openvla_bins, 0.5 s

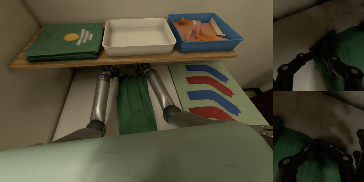R 12 -156 882, -20 6 98, 85 -49 20, 0, tips 0 -10 145, 23 78 145, 0 6 148, -23 77 145. L -153 -144 818, 13 0 99, 93 34 -12, 11, tips 0 16 145, 23 -102 129, 0 -14 147, -23 -102 130. Base. Head -6 59. Camera 1457, 0 -52 -86

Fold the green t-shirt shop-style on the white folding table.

125 128 130 128 128 128 0 128 127 128 128 128 128 128 129 129 128 128 128 128 128 128 128 128 128 24 128 128 128 128 128 128 128 128 128 128 128 128 128 128 128 128 128
